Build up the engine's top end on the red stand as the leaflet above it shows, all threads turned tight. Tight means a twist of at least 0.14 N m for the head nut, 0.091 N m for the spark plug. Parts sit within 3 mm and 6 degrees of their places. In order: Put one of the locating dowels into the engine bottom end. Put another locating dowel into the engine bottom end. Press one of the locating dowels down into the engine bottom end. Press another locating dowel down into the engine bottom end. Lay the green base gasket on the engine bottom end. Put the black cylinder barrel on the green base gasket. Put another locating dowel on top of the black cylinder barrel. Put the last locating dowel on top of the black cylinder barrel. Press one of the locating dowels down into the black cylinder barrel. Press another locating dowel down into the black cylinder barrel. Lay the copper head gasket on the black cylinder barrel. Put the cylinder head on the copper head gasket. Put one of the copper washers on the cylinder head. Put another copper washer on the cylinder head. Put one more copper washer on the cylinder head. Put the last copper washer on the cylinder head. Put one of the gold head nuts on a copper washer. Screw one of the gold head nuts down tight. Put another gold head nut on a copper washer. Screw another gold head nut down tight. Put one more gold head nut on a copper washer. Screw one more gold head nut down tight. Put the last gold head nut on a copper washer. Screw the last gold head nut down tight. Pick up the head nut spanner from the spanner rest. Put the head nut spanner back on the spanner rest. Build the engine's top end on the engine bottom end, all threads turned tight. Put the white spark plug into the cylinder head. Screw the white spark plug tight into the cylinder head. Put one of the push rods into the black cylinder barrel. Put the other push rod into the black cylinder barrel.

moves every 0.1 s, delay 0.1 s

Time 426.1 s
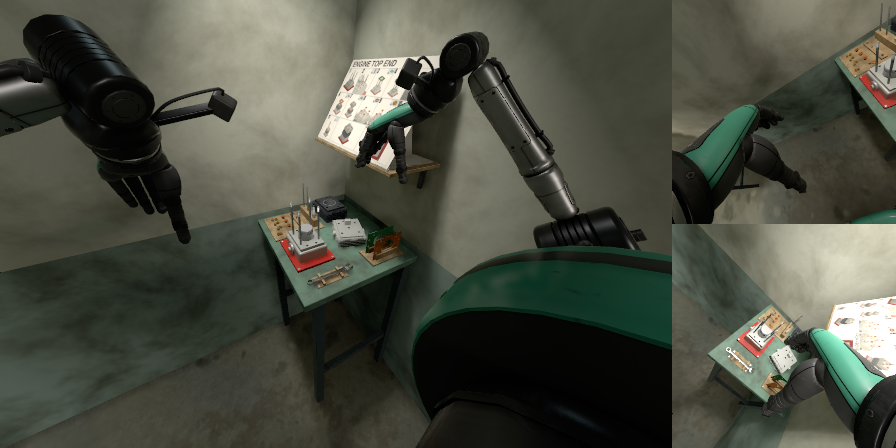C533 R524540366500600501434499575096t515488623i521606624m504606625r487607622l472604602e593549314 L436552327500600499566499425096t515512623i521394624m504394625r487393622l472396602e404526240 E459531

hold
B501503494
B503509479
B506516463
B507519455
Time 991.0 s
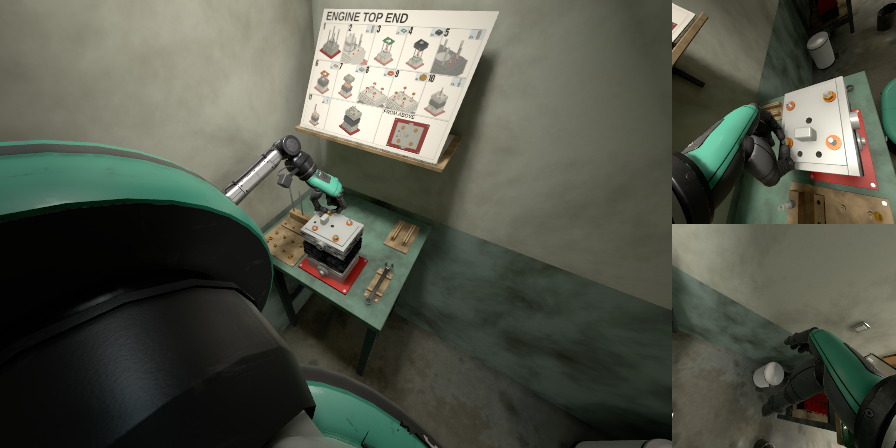C545 R644537223501600500568499573096t515488623i521606624m504606625r487607622l472604602e601550154 L493615373499600500402499519001t518466605i518442608m507456567r491460560l479460554e425580314 E543545

L502501498500547500500
L502501498500545500500m500499498l500499498e525479528
L501501499500537500500m500499498r500499498e518477523
L500501499500527500500e512480517
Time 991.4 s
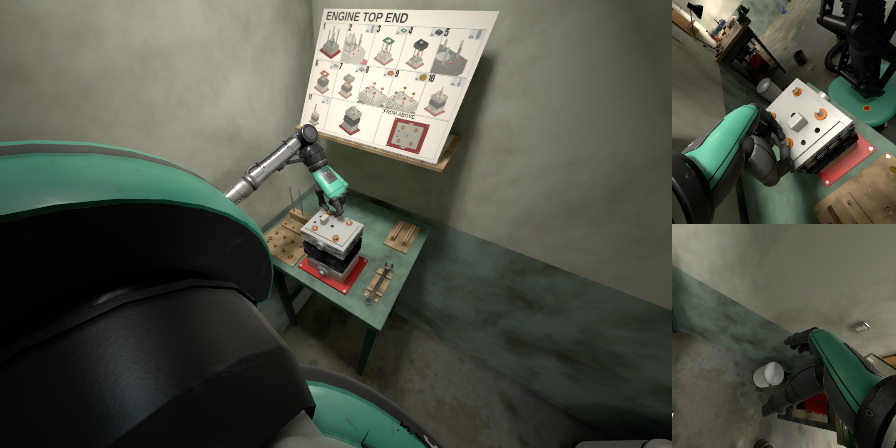C545 R644537223501600500568499573096t515488623i521606624m504606625r487607622l472604602e601550154 L494615373500600500434500575002t518466606i518442608m507456564r490459557l479459552e435573326 E543545

L500501499500515500500
hold
hold
hold
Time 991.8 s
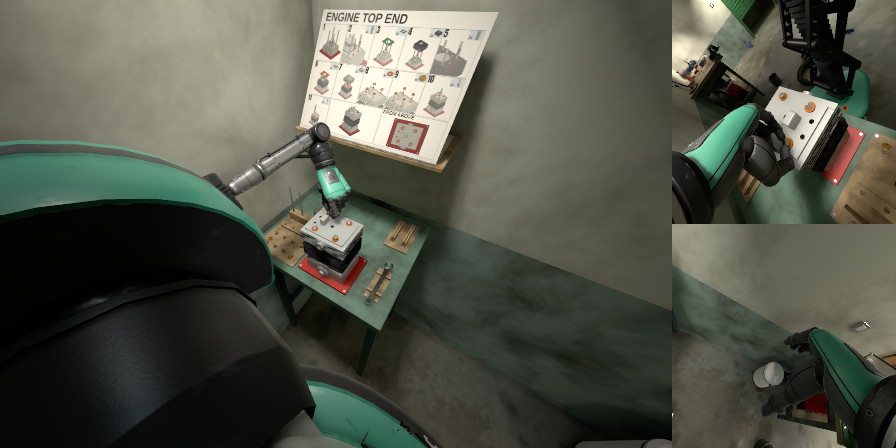C545 R644537223501600500568499573096t515488623i521606624m504606625r487607622l472604602e601550154 L494615373500600500455500589002t518466606i518442608m507455563r490458556l478459551e439568330 E543545

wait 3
Lt500498499i501504498
Lt500501500i500501500
Li500499500
Lt500502500i500498500
L500501500500500500500t500503500i500497499
Lt500503501i499497500
Lt500504501i499495500m500501504r500500503l500500502
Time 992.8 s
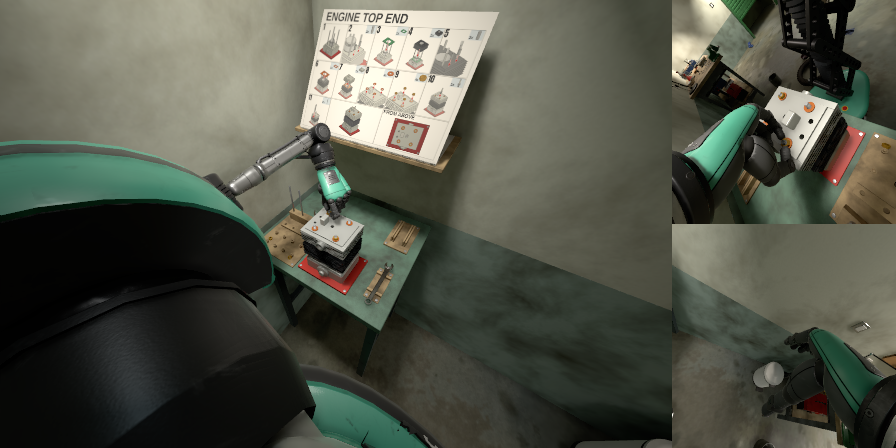C545 R644537223501600500568499573096t515488623i521606624m504606625r487607622l472604602e601550154 L494615372500600500455500589006t518469605i518440608m507455563r490458556l478459551e439569330 E543545

Lt500502501m500501506r500501503l500501503
L500499500m500500506r500501507l500502506
Lm499500506r500501505
L500499501500494500500m499501505r500500504l500500503
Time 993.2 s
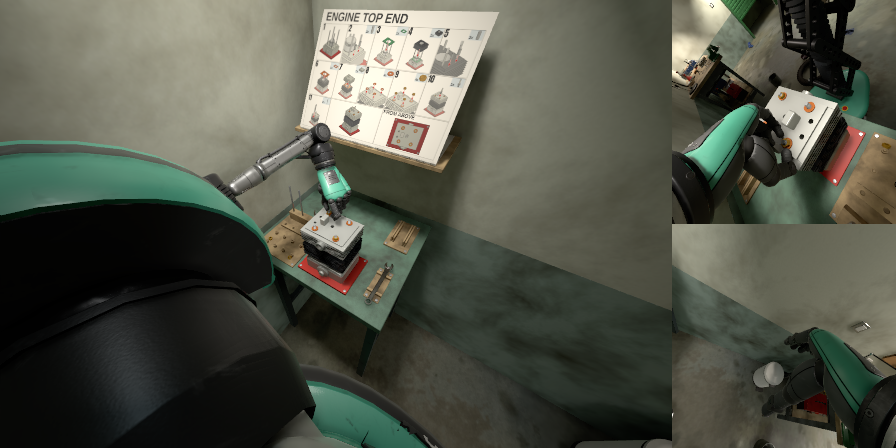C545 R644537223501600500568499573096t515488623i521606624m504606625r487607622l472604602e601550154 L494615372500600500455500589011t518471607i517435608m507456569r490459562l478461556e439569330 E543545

L500500501500484500500m500501504r500500502l501500502
L499500501500471500500m500500502r500500502
L497500501500459500500r500500502l501500502e461496484
L497500501500451500500l500500501
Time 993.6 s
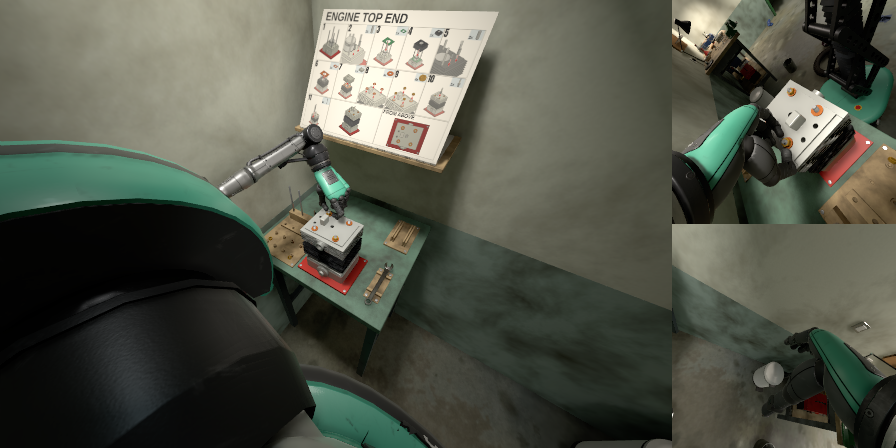C545 R644537223501600500568499573096t515488623i521606624m504606625r487607622l472604602e601550154 L494615373499600500431499573010t518471607i517435608m506457574r490459565l479461559e434569328 E543545

L497499501500447500500
L498499501500447499500
L498499500500447499500e463490472
L498500499500447500500
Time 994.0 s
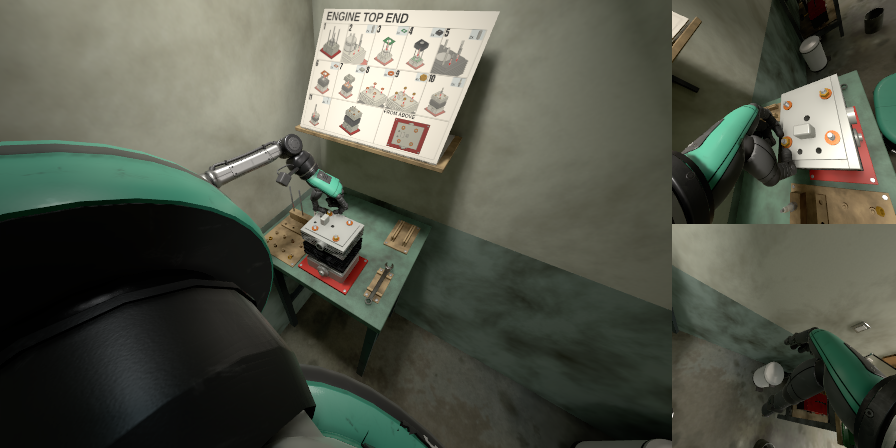C545 R644537223501600500568499573096t515488623i521606624m504606625r487607622l472604602e601550154 L493615373498600499400499508010t518471607i517435608m506457574r490459566l479461559e416564319 E543545

L498500499501447500500e480505474
L499499499501453499500
L499499500501463499500
L499499500500476500500t500495500i501505500
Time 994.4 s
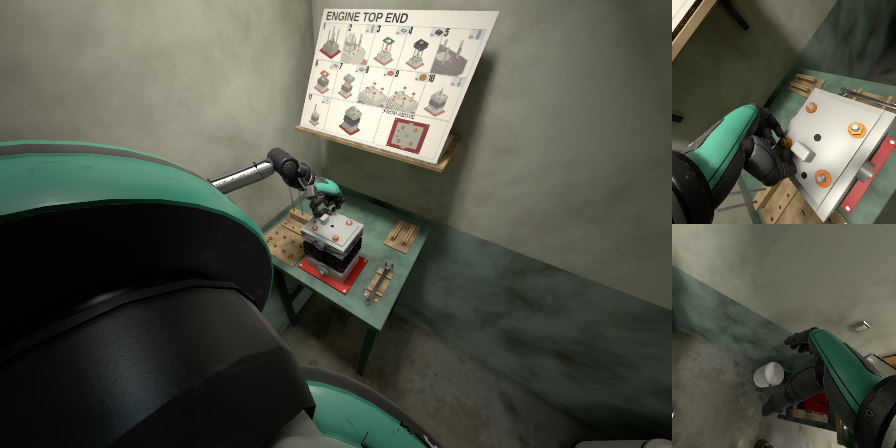C545 R644537223501600500568499573096t515488623i521606624m504606625r487607622l472604602e601550154 L492615373499600499418499442010t518471607i517435608m506457574r490459566l479461559e407565309 E543545

L500500500500488500500
Li501506500
Li500506500
Lt499503500i500505500
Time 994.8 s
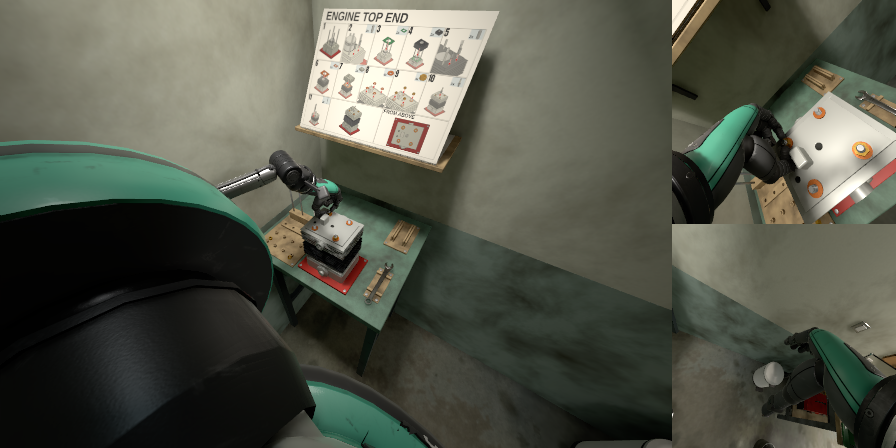C545 R644537223501600500568499573096t515488623i521606624m504606625r487607622l472604602e601550154 L492615373499600500429499430003t518467607i518440608m506457574r490459566l479461559e407567307 E543545

Lt500501499i500502498
L499501500t500498498i501503497m500500498r500500498l500500499
Lt501495497i501505496m500500497r500500497l501500497
Lt501497499i501504498m500500497r500500497
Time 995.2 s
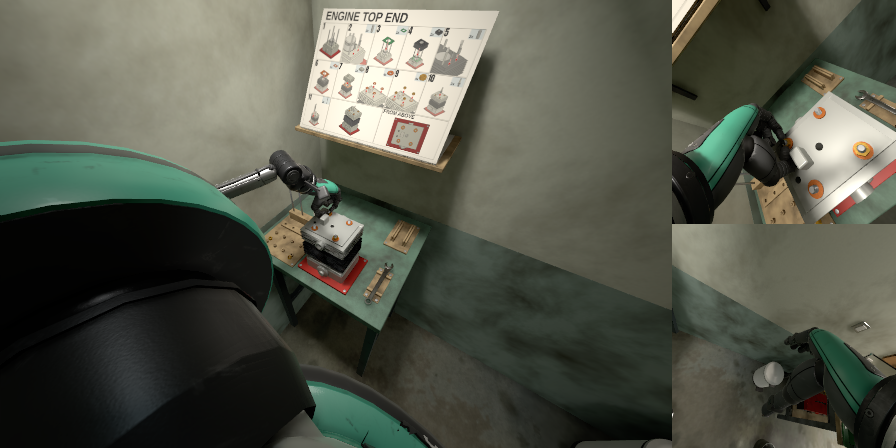C545 R644537223501600500568499573096t515488623i521606624m504606625r487607622l472604602e601550154 L492615373499600499428499430003t518467606i518442608m506456573r490459565l478461559e407567307 E543545

Lt500496499i501506498m500500497r500500497l501499497
L500500500500506500500m500500497r500500497
L501500500500516500500t500496498i501507496m500500497r500500497l500500498
L501501500500529501500i501507496m500500497r500500497l500500498
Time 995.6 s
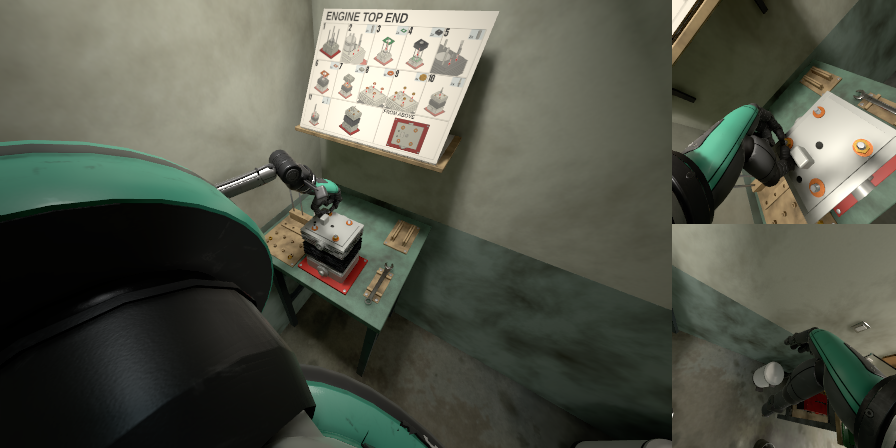C545 R644537223501600500568499573096t515488623i521606624m504606625r487607622l472604602e601550154 L492615373499600500425499434002t518466606i518442608m506456569r490459561l479460555e407567307 E543545

L501501500500541501500m500500497l500499498
L502501500500549500500m500500497r500499497l500499498
L502501499499551499500e520495525
L502501499499551499500m500499498l500499498
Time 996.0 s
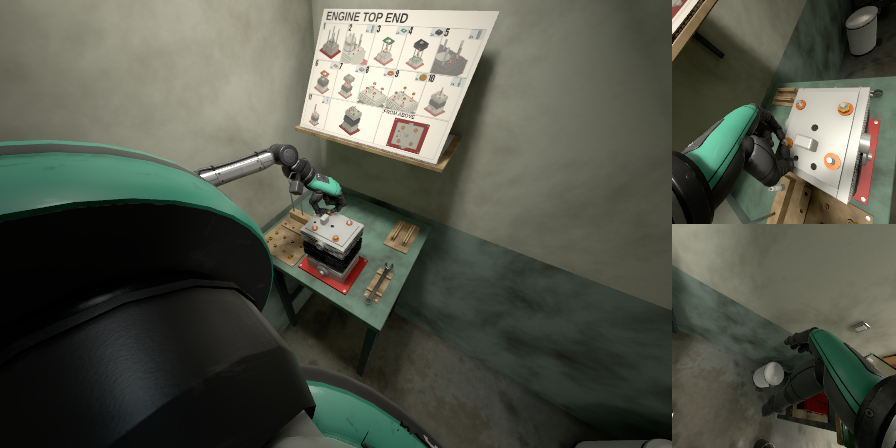C545 R644537223501600500568499573096t515488623i521606624m504606625r487607622l472604602e601550154 L493615373498600500401498487002t517466606i518442608m506456565r490459558l479459553e409561314 E543545

L502501498500552499500r499499499
L502501498500553500500
L502501498500554500500
L501500497500549500500
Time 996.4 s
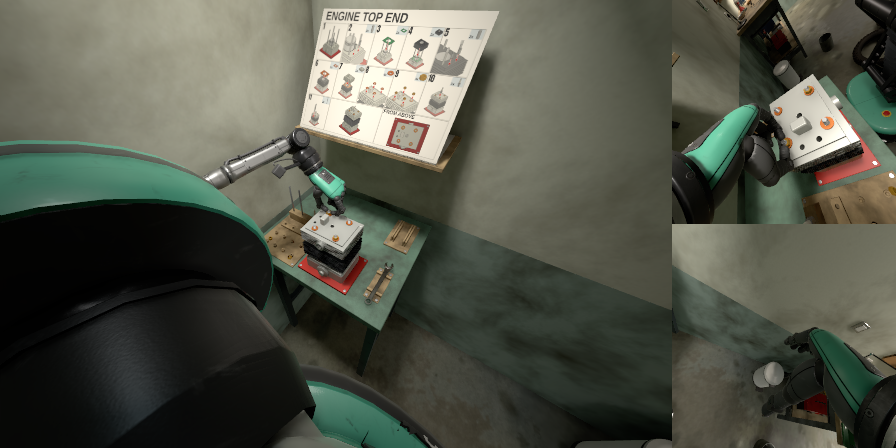C545 R644537223501600500568499573096t515488623i521606624m504606625r487607622l472604602e601550154 L494615373499600499418500557002t517466606i518442608m506455563r490458556l478459551e423565324 E543545

L501500497500539500500
L500500498500525501500
L500500499500512501500
hold
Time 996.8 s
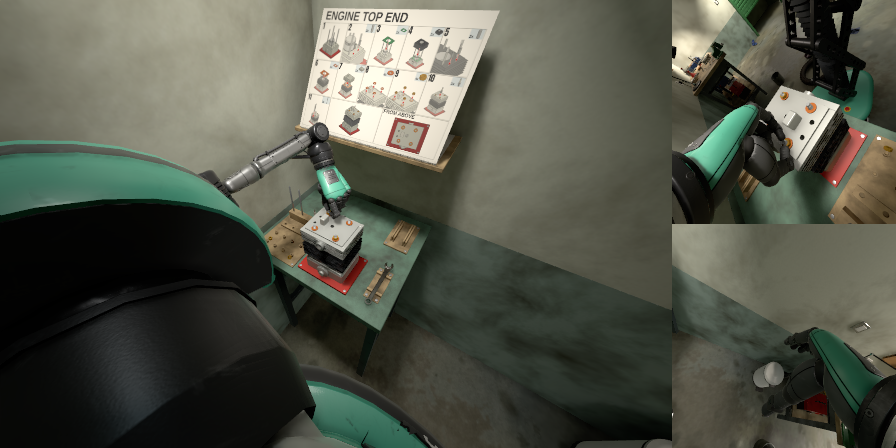C545 R644537223501600500568499573096t515488623i521606624m504606625r487607622l472604602e601550154 L494615372500600499454501589002t517466606i518442608m506455563r490458556l478459551e437567330 E543545

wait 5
Lt501498499i501504498
Lt500499500i500501500
Lt500501500i500499500
Lt500502500i500498500
Lt500503500i500497499
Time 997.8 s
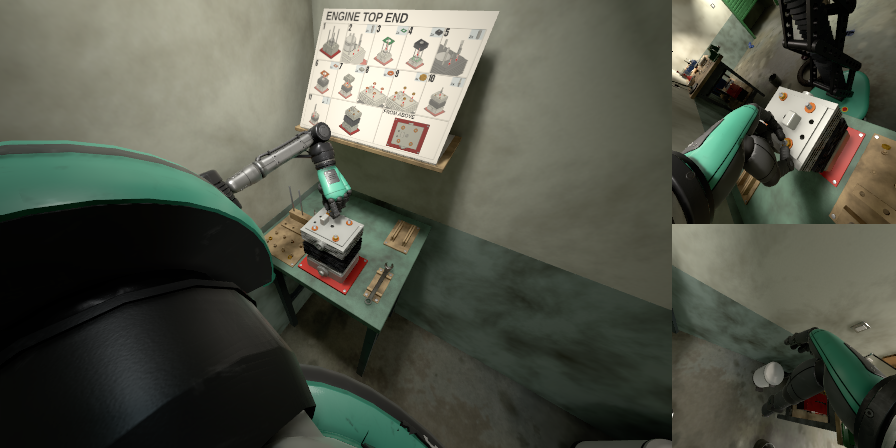C545 R644537223501600500568499573096t515488623i521606624m504606625r487607622l472604602e601550154 L494615372499600499454500589003t517467606i518441608m506455563r490458556l478459551e438567331 E543545

Lt500503501
Lt500504500i499497500
Lt500502500i499496501m500501504r500500503l500500502
Lm500500506r500501504l500501503
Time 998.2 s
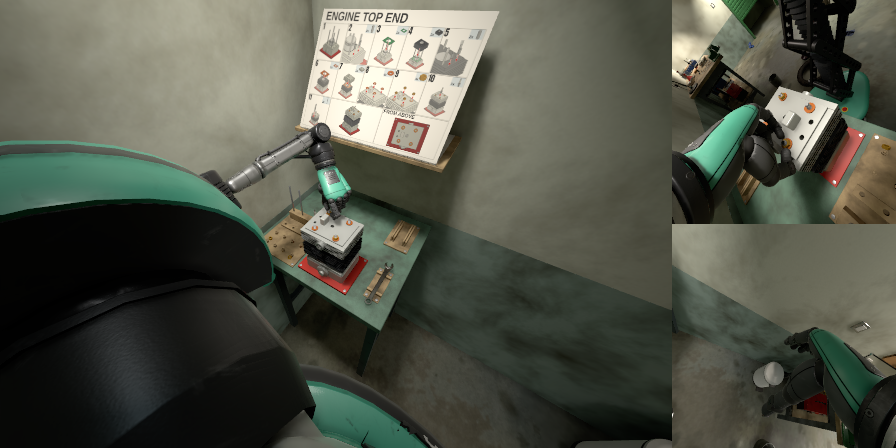C545 R644537223501600500568499573096t515488623i521606624m504606625r487607622l472604602e601550154 L494615372499600499454500589009t517471606i518438608m506455564r490458556l478459551e438567331 E543545

Li500498500m500500506r501503504l501502506
Lt500499500m500500506r500501505
Lm500501505r500500504l500500503
Lr500499503l500500502
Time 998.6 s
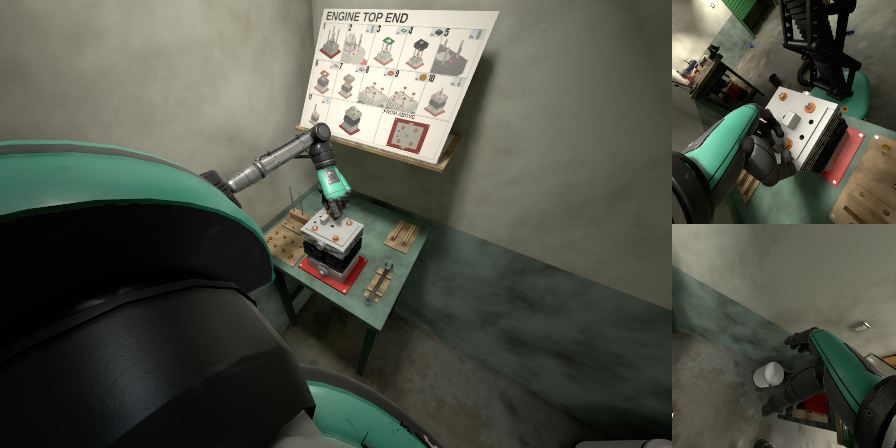C545 R644537223501600500568499573096t515488623i521606624m504606625r487607622l472604602e601550154 L494615372499600499454500589010t517471606i518435608m506456572r490460563l479461557e438567331 E543545

Lr500500502
Lr500500502
L500500500500497500500l500500501
L500500500500490500500
L499500500500481500500
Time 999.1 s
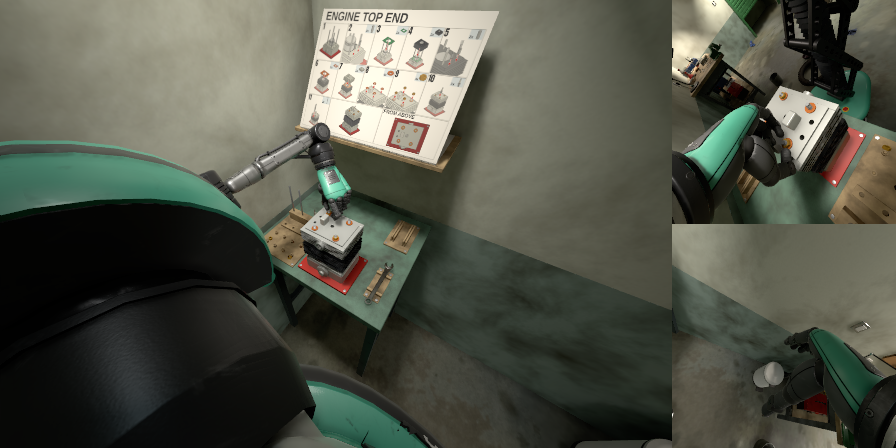C545 R644537223501600500568499573096t515488623i521606624m504606625r487607622l472604602e601550154 L494615372499600499452500588009t517471606i518435608m506457574r490460566l478461559e438567331 E543545

L499500501500472500500
L498500501500466499500
L498500501500463499500
L499499501500466500500
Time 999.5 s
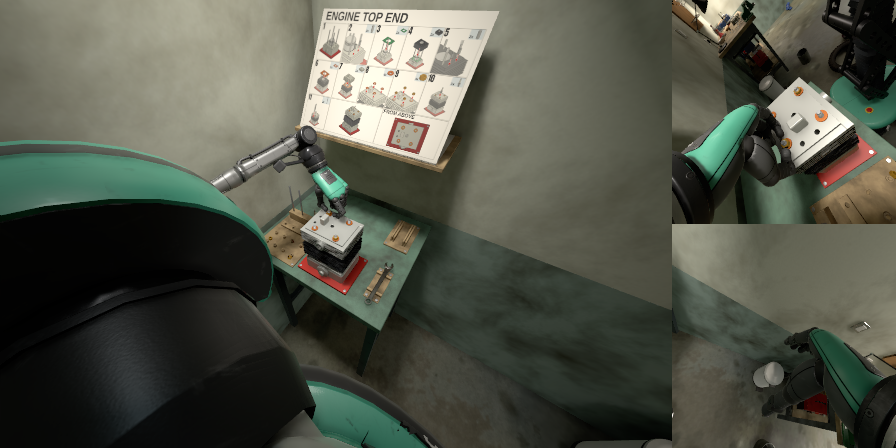C545 R644537223501600500568499573096t515488623i521606624m504606625r487607622l472604602e601550154 L494615372499600499421500561009t517471606i518435608m506457574r490460566l478460559e429567327 E543545

L500499501500473500500
L500499500501483499500
L500500500501492499500
L500500500500498500500
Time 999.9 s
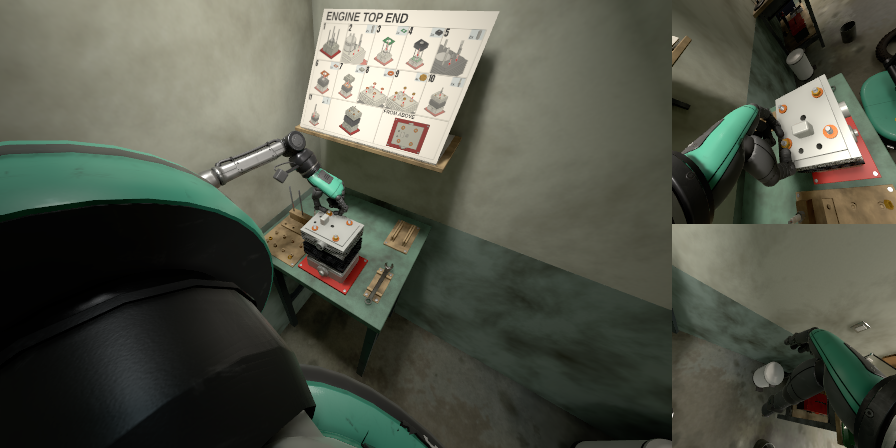C545 R644537223501600500568499573096t515488623i521606624m504606625r487607622l472604602e601550154 L494615373500600500405500532009t517471606i518435608m506457574r490460566l478460559e418563322 E543545

hold
hold
hold
Le505514496
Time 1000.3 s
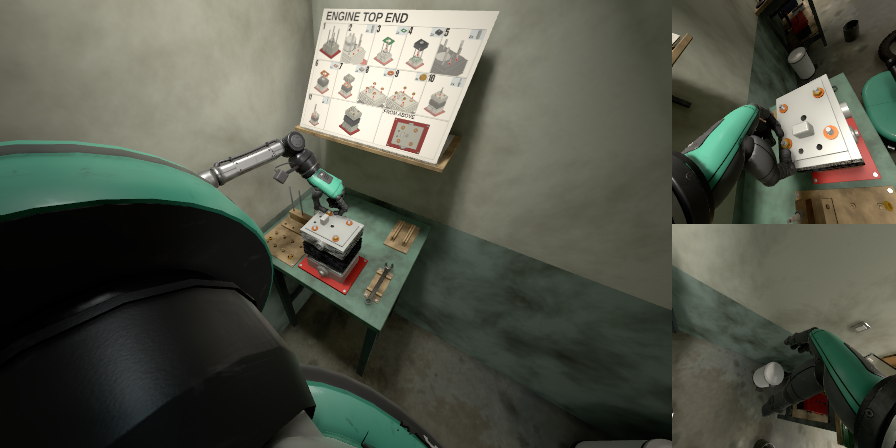C545 R644537223501600500568499573096t515488623i521606624m504606625r487607622l472604602e601550154 L494615373499600499405500531009t517471606i518435608m506457574r490460566l478460559e418563321 E543545

Le510526492
Le514530490
Le516528491
Le517526492
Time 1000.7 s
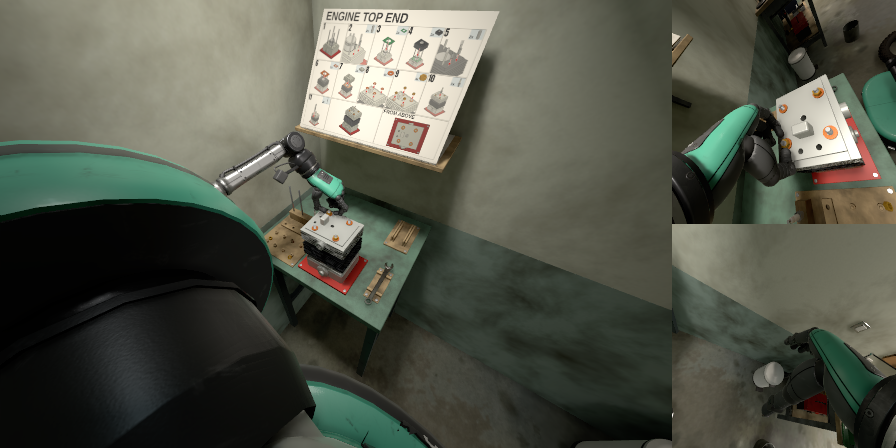C545 R644537223501600500568499573096t515488623i521606624m504606625r487607622l472604602e601550154 L494615373500600499405500531009t517471606i518435608m506457574r490460566l478460559e421571319 E543545

hold
L500500500e506507498
hold
hold
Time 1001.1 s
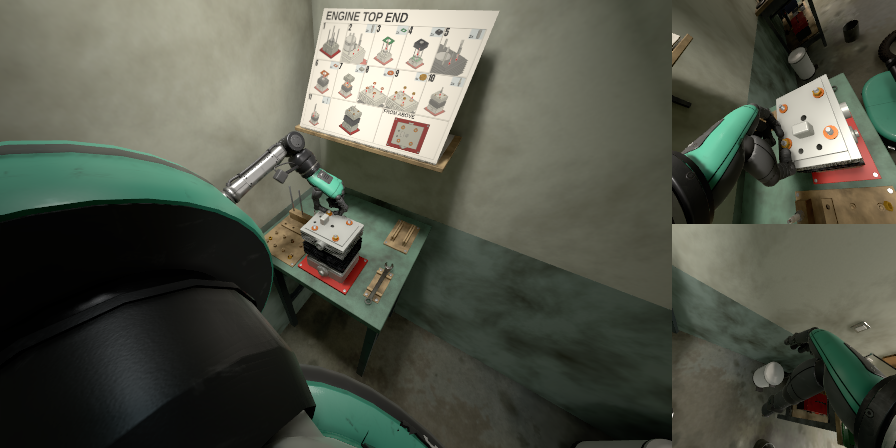C545 R644537223501600500568499573096t515488623i521606624m504606625r487607622l472604602e601550154 L493615373500600499405500531009t517471606i518435608m506457574r490460566l478460559e426578317 E543545

hold
L500500501500493500500
L499499501500485500500
L498499501500475500500
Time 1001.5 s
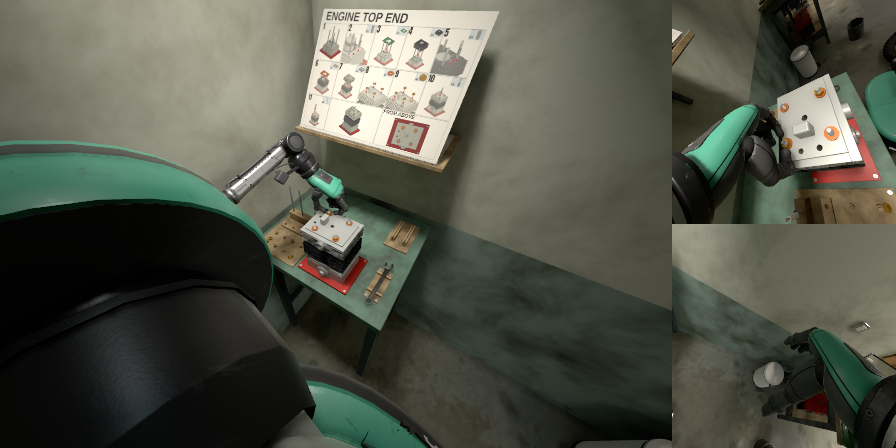C545 R644537223501600500568499573096t515488623i521606624m504606625r487607622l472604602e601550154 L493615373499600499403500525009t517471606i518435608m506457574r490460566l478460559e426579316 E543545

L498499500500470500500
L498500499500472500500
L499499500501479500500t500498500i500503500
L500500500501489500500t500495500i500505500
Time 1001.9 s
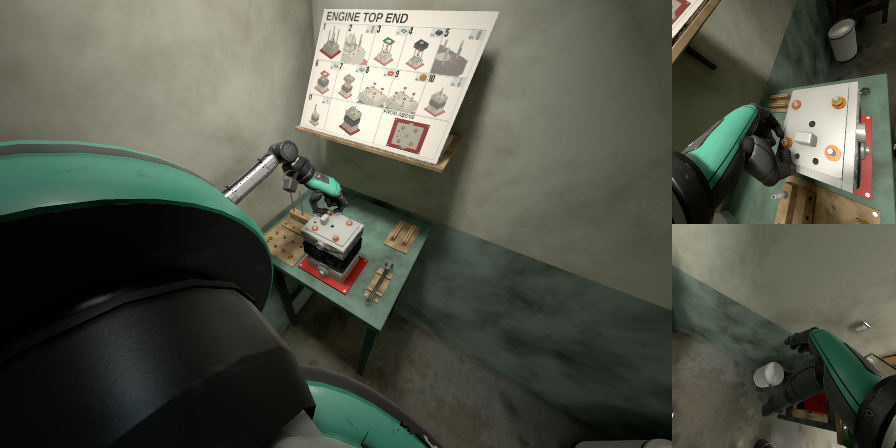C545 R644537223501600500568499573096t515488623i521606624m504606625r487607622l472604602e601550154 L493615373499600499401499487009t517470606i518435608m506457574r490460566l478460559e421582309 E543545

Li500505500
L500500500i501505500
Li501505500
Lt500503500i500501500
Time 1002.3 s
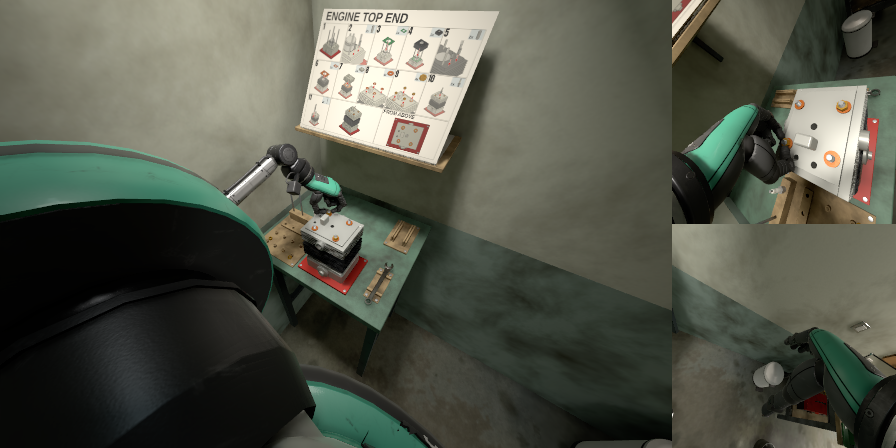C545 R644537223501600500568499573096t515488623i521606624m504606625r487607622l472604602e601550154 L493615373499600500402499481002t517466607i518441608m506457574r490460566l478460559e420583307 E543545

Lt500501499i500502498
Lt501498498i501504497m500500497r500500497l501500498
L500500500500501500500t501495498i501506497
L500500500500509500500m500500497r500500497l501500497
L500500500500519501500t500495498i501506497m500500497r500500497
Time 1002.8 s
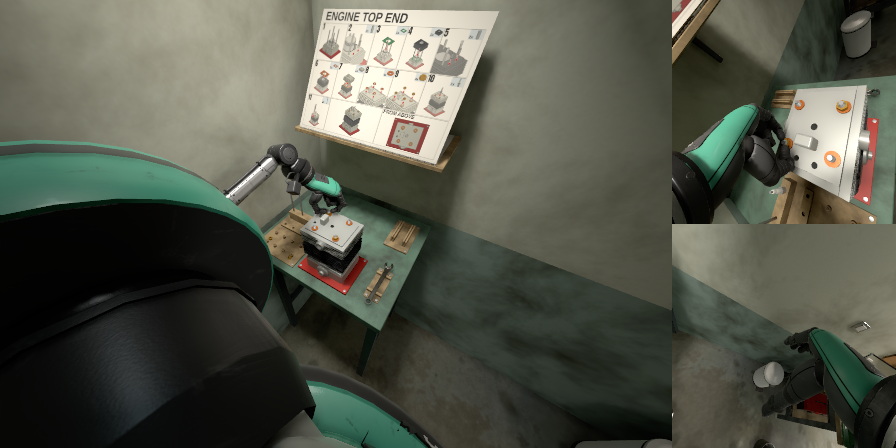C545 R644537223501600500568499573096t515488623i521606624m504606625r487607622l472604602e601550154 L493615373499600500401499483001t518466605i519442607m506457571r490460563l479460557e420582307 E543545

L501500500499531501500i501507497m500500497l501500498
L502500499499539500500m500500497r500500497l500500498
L502500499500544499500m500500497l500500498
L501500499500545499500m500500497r500499497l500500498
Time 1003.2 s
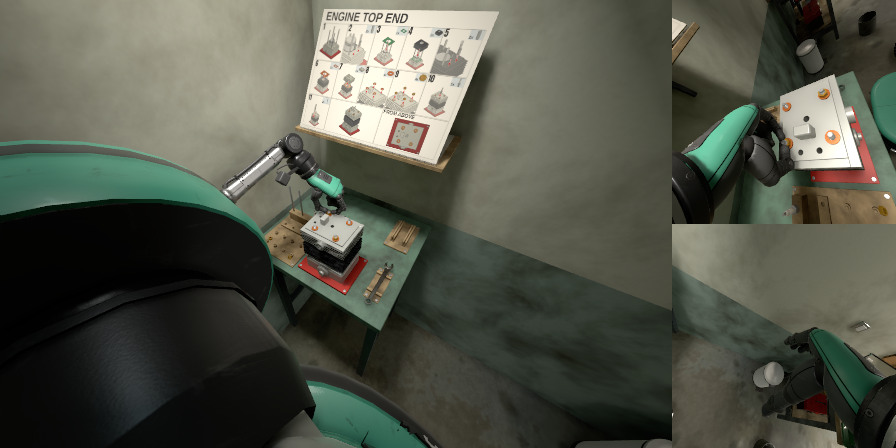C545 R644537223501600500568499573096t515488623i521606624m504606625r487607622l472604602e601550154 L493615373499600500404499528001t518466606i518442608m506457567r490460560l479460555e424578315 E543545

L501500499500546500500
L502500498500544500500m500499498r500499498l500499498e529485525
L501500499500537500500e521482521
L500500499500527500500e512482516
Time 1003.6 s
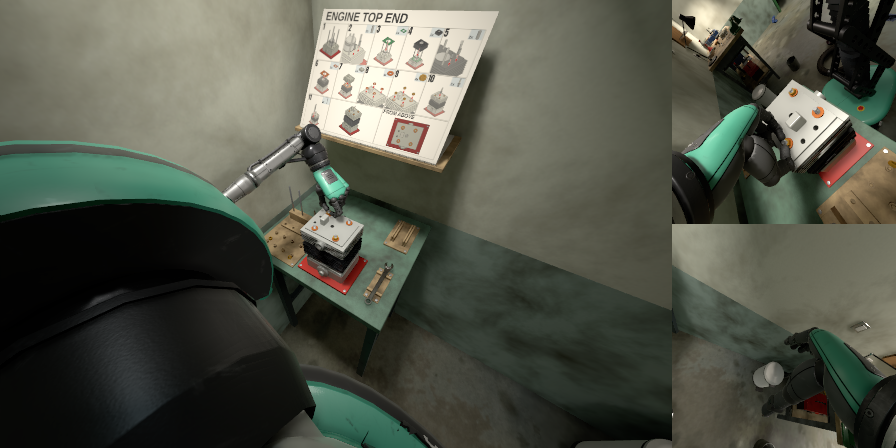C545 R644537223501600500568499573096t515488623i521606624m504606625r487607622l472604602e601550154 L494615373499600500439500579001t518466606i518443608m506456564r490459557l479460552e435573326 E543545

L500500499500514500500m500499498r499499499l500499499
L500500500500505500500t499496498i501506496
Li501507496
Lt500495498r500499499
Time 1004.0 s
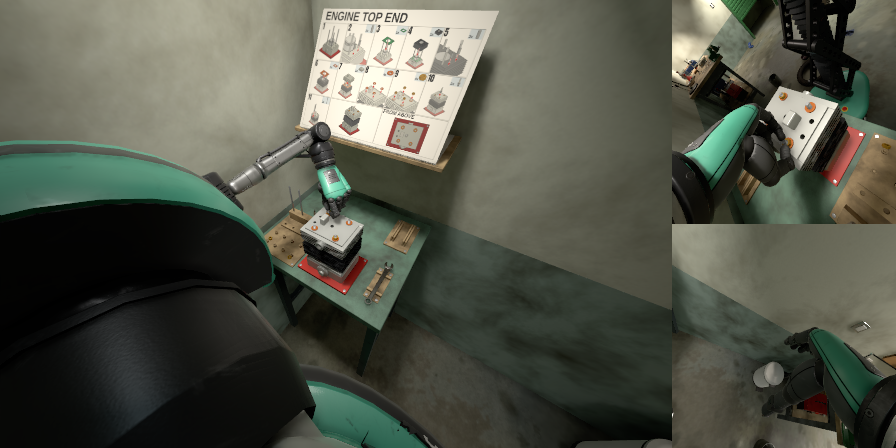C545 R644537223501600500568499573096t515488623i521606624m504606625r487607622l472604602e601550154 L494615372499600499455500589002t518466606i518442608m506455562r490458556l478459551e439568330 E543545

Lt500496498
Lt500495498
Lt499496498i501506496
Lt499498499i501504497m500500501
Lt499499500i501504498m500501502r500500501l501500501
Lm500501503r500501502l501501502
Li501503499
Li500501500m500499499r500500499l500500499
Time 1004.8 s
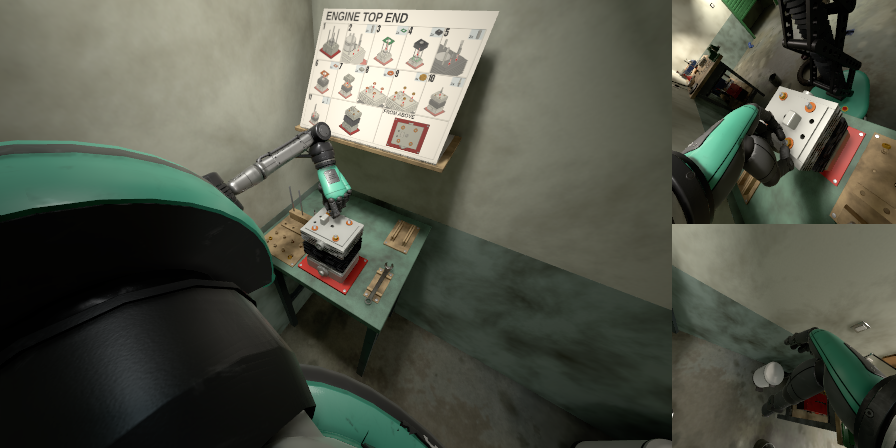C545 R644537223501600500568499573096t515488623i521606624m504606625r487607622l472604602e601550154 L494615373499600500455500589002t517466606i518442608m506456564r490458557l479459552e439568330 E543545

L499501500t500501500i499499500m500499498
Li499498500
Lt501503500i500498499
Lt501503501i500497500
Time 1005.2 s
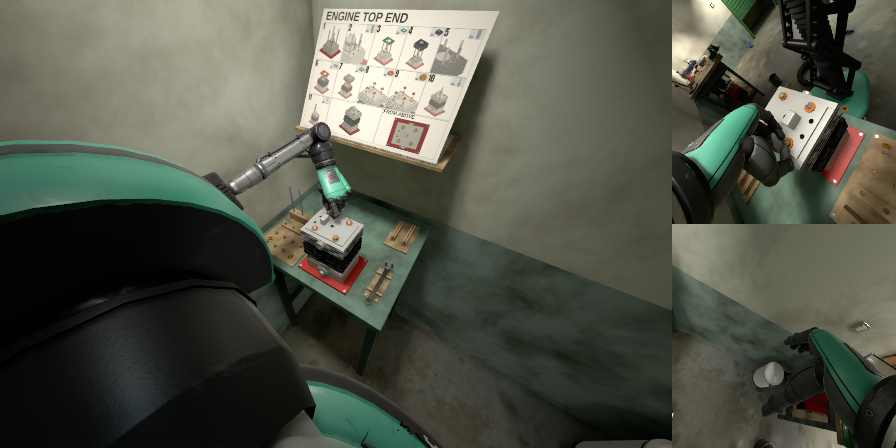C545 R644537223501600500568499573096t515488623i521606624m504606625r487607622l472604602e601550154 L494615372499600499455500589004t517467606i518441608m506455563r490458556l478459551e439568330 E543545

Lt500504500i499496500
Lt500502500
Li500497500m500501503r500501502l500501501
Lm500501506r500501504l500501503
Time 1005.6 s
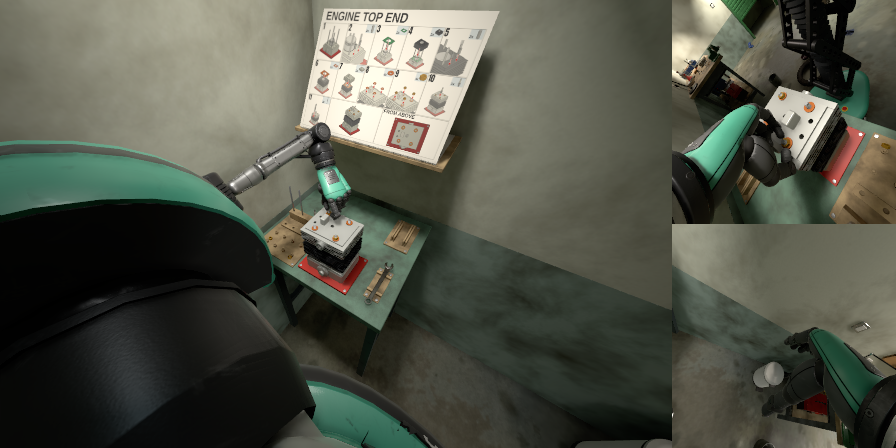C545 R644537223501600500568499573096t515488623i521606624m504606625r487607622l472604602e601550154 L494615372499600499455500589010t518471606i518436608m506455563r490458556l478459551e439568330 E543545

Lm500500506
Lm500500506r500501506l501501506
Lm500501505l501501504
Lr500500504l500500503
